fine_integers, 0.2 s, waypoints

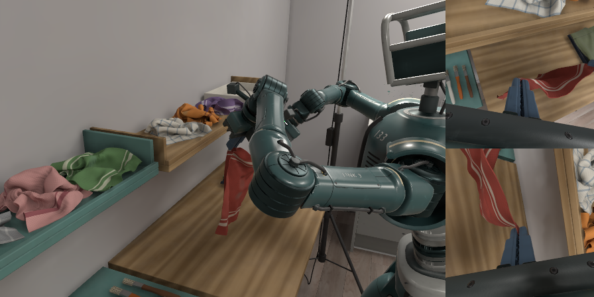R 469 -104 1129, 69 30 -66, 68 4 73, 2. L 476 112 1193, 55 -33 -77, -52 -86 0, 2. Base. Camera 138 973 1509, 37 -87 -33, -92 -39 1
46893,-10385,112933,16606,19631,10390,183,47618,11216,119282,26938,-7550,9760,192,0,0,0

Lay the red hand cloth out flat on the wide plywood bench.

46762,-12617,113333,15544,20125,8390,0,47461,10060,114882,26605,-8489,9256,0,2,-9,0
